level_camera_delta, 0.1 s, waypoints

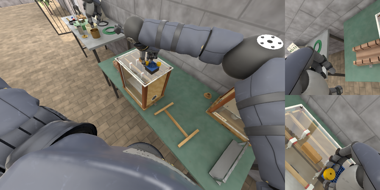R 24 335 437, 0 100 0, 58 0 81, 25, tips 14 26 124, 24 66 126, 6 66 125, -10 42 59, -21 39 53. L -232 193 552, -29 95 12, -36 0 -93, 16, tips 15 -25 124, 16 -68 126, 6 -43 74, -10 -40 66, -21 -39 59. Base. Head 21 56. Camera 1417, 0 83 55, 100 0 0

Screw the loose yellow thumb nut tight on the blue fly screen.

R500500500500500500499t500500500i500501500m500499500r500498502l501500502 L500500500501500501501t500500500i500500500m500500500r500500499l500500500 B500500500 E499500
